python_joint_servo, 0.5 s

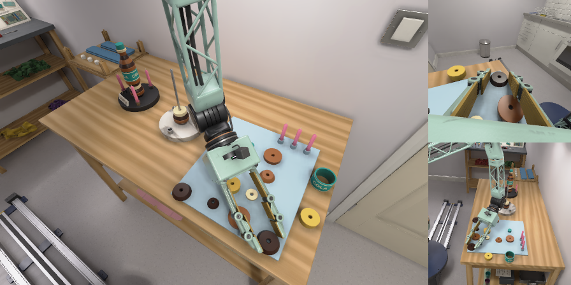R joints 4 58 116 -62 64 -6, 552 -306 34, -44 -76 -48, -87 50 0, 56. Torso joints 151. Camera 365 -294 567, 53 36 -76, 53 -85 -3
arm.servo_j([0.074, 1.020, 2.017, -1.075, 1.113, -0.101])
arm.gripper.move(0.056)
torso.move(0.151)

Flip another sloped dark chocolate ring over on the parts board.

arm.servo_j([0.074, 1.014, 2.019, -1.073, 1.115, -0.105])
arm.gripper.move(0.052)
